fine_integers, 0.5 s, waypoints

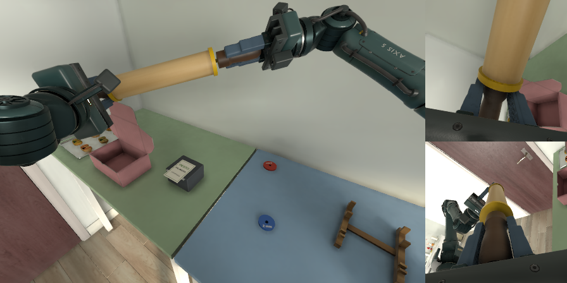R 508 -85 523, -1 97 -22, 77 -14 -62, 31. L 510 183 462, 99 -3 -11, -11 -24 -97, 32. Base. Head -6 34. Camera 118 -9 583, 82 -8 -57, -10 -100 0
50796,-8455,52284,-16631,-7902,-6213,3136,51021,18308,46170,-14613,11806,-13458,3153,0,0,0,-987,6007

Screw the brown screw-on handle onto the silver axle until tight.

50814,-8446,52178,-18066,239,219,0,50933,18287,46334,-14737,11666,-13680,48,0,-10,1,-993,6009
